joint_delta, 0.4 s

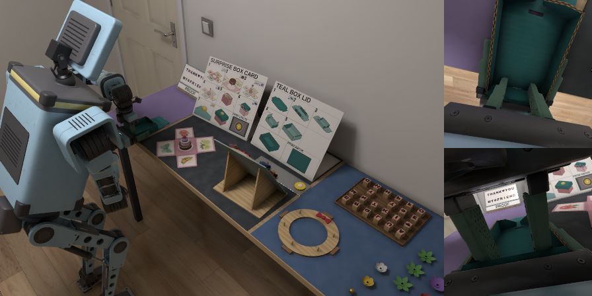R joints 35 -3 -69 99 -81 -69 -104, 426 85 818, 100 2 -1, 2 -100 -1, 101. L joints 103 30 -87 125 -105 94 95, 372 84 824, 1 0 -100, 2 -100 0, 40. Torso joints 373. Base. Camera -290 -1365 1917, 51 60 -62, 75 -66 -3

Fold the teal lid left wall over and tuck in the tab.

R505500505490502503507495 L492499494502497496500500 B500500500
